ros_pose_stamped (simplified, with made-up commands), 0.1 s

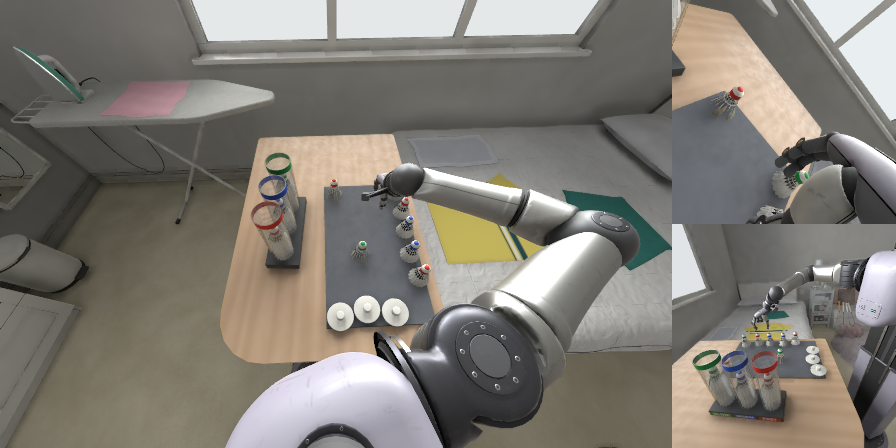R 473 -305 205, 0 1 -100, 95 -30 0, 51, tips 12 7 105, 20 70 106, 5 71 105, -9 34 56. Base. Head -21 57. Camera 115 -27 735, 50 -19 -84, -36 -93 0
pose: {position: {x: 0.4734, y: -0.3049, z: 0.2046}, orientation: {x: -0.807, y: -0.591, z: -0.002, w: 0.002}}
gripper: {position: 0.0506}
thumb: {thumb_x: 0.0125, thumb_y: 0.0074, thumb_z: 0.1049}
index: {index_x: 0.0200, index_y: 0.0703, index_z: 0.1055}
middle: {middle_x: 0.0050, middle_y: 0.0709, middle_z: 0.1053}
ring: {ring_x: -0.0086, ring_y: 0.0338, ring_z: 0.0556}
base: {forward: 0.0000, left: 0.0000, turn_left: 0.000}
head: {pan: -0.363, tilt: 1.003}

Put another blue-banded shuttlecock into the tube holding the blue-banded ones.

pose: {position: {x: 0.4505, y: -0.3635, z: 0.1679}, orientation: {x: -0.846, y: -0.533, z: -0.003, w: 0.003}}
index: {index_x: 0.0200, index_y: 0.0712, index_z: 0.1055}
middle: {middle_x: 0.0049, middle_y: 0.0711, middle_z: 0.1053}
ring: {ring_x: -0.0086, ring_y: 0.0338, ring_z: 0.0557}
base: {forward: -0.0003, left: -0.0002, turn_left: 0.000}
